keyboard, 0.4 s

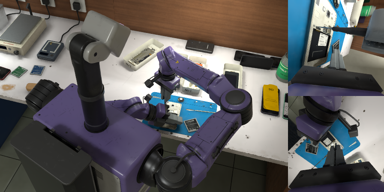R 88 1066 938, 0 100 0, -72 0 69, 7. L 142 1132 867, 88 47 7, 47 -88 -5, 0. Base. Camera 1165, 0 75 66, 100 0 0

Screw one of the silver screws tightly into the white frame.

R> f4 s1 e10 x7
